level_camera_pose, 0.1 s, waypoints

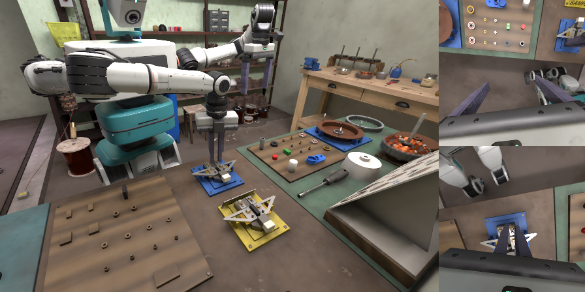R -3 404 582, 0 100 0, 98 0 18, 15. L 154 226 842, 0 100 0, -74 0 -68, 128. Base. Camera 444, 1 52 85, 100 -2 0
R499601396500600500598500518015 L538556461500600500426500432128 B500500500

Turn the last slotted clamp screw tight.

R499601396500600500564500577015 L539556460 B499500500
